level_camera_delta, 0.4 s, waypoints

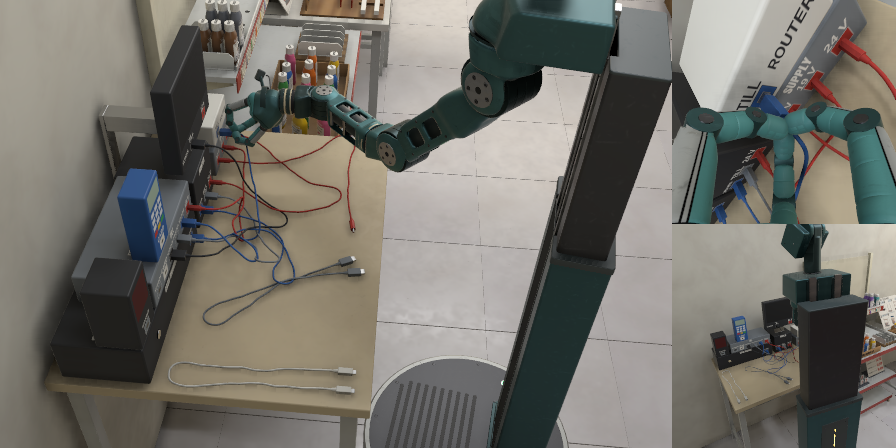R -231 1125 1495, -74 67 8, 67 74 -5, 0, tips 0 -5 134, 8 5 139, -8 5 139. Base. Camera 1220, 1 69 72, 100 -1 0

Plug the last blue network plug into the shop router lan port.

R484497500500500500519t500514488i472484470m527484471 B500500500
